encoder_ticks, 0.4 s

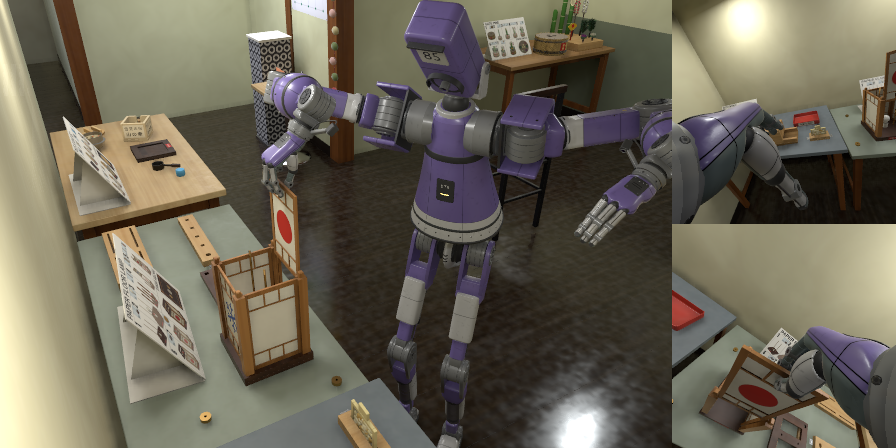R joints 132 62 -101 119 72 -95 84, 449 -276 490, 1 -2 -100, 86 -52 2, 2, tips 16 38 124, 24 54 126, 6 55 125, -10 43 55. L joints 86 124 -67 119 140 -50 -23, 288 400 490, 17 -38 -91, -95 20 -26, 96, tips 15 12 123, 21 -106 124, 4 -106 125, -13 -107 122. Torso joints 521. Base. Camera 1410 439 1095, -74 -44 -51, -50 87 -2
3555,2753,900,3405,2865,965,3000,2,16,38,124,24,54,126,6,55,125,-10,43,55,3025,3464,1287,3403,3635,1475,1785,96,15,12,123,21,-106,124,4,-106,125,-13,-107,122,521,0,0,2048

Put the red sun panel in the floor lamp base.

3554,2776,903,3417,2867,962,3011,0,17,48,121,23,48,124,6,50,123,-10,43,56,3025,3464,1287,3403,3635,1475,1785,96,15,12,123,21,-106,124,4,-106,125,-12,-107,122,521,0,0,2048
